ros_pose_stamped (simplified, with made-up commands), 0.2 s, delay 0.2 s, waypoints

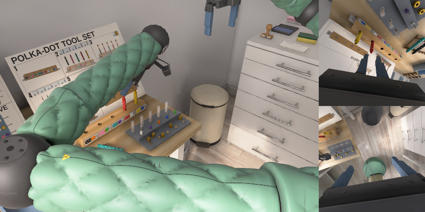R 636 -81 308, 0 0 -100, 0 -100 0, 110. L 766 215 126, 38 28 -88, -59 80 0, 23. Camera 108 635 620, 61 -53 -59, -65 -76 1
right_pose: {position: {x: 0.6362, y: -0.0808, z: 0.3080}, orientation: {x: 1.000, y: 0.000, z: -0.001, w: 0.001}}
right_gripper: {position: 0.1100}
left_pose: {position: {x: 0.7657, y: 0.2150, z: 0.1256}, orientation: {x: -0.303, y: 0.921, z: 0.078, w: 0.232}}
left_gripper: {position: 0.0226}

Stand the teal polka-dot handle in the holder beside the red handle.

right_pose: {position: {x: 0.6362, y: -0.0807, z: 0.3081}, orientation: {x: 1.000, y: 0.000, z: 0.000, w: 0.001}}
left_pose: {position: {x: 0.7524, y: 0.2394, z: 0.1376}, orientation: {x: -0.306, y: 0.948, z: 0.034, w: 0.082}}
